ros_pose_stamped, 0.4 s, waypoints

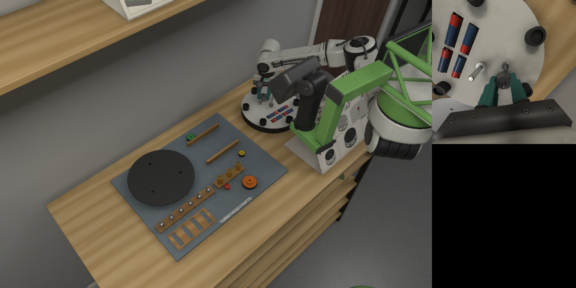R 929 -92 50, 0 0 -100, 68 73 0, 29. Base. Camera 53 665 1120, 55 -32 -77, -52 -85 -1
pose: {position: {x: 0.9287, y: -0.0918, z: 0.0502}, orientation: {x: 0.366, y: 0.931, z: 0.000, w: 0.001}}
gripper: {position: 0.0285}
base: {forward: 0.0000, left: 0.0000, turn_left: 0.000}

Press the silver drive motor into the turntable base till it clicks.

pose: {position: {x: 0.9287, y: -0.0918, z: 0.0342}, orientation: {x: 0.365, y: 0.931, z: 0.001, w: 0.002}}
gripper: {position: 0.0004}
base: {forward: 0.0001, left: 0.0003, turn_left: 0.000}
